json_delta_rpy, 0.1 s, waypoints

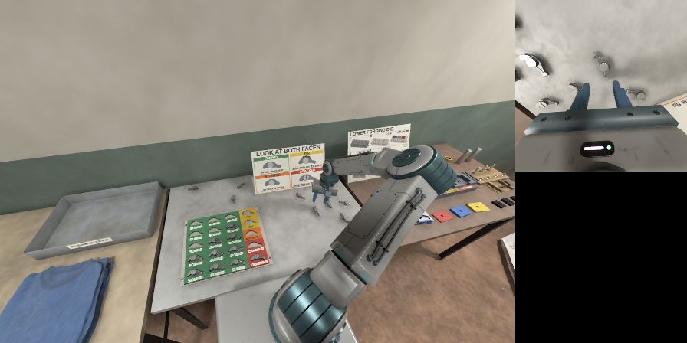R 478 -310 60, 0 3 -100, 43 90 3, 42. Base. Camera 4 130 788, 71 -18 -68, -24 -97 0

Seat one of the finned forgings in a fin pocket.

{"arm": {"position": {"x": -0.4, "y": -47.2, "z": -4.1}, "rotation": {"roll": -1.1, "pitch": -0.2, "yaw": 7.5}}, "base": {"forward": 1.0, "left": 0.0, "turn_left": 0.0}}
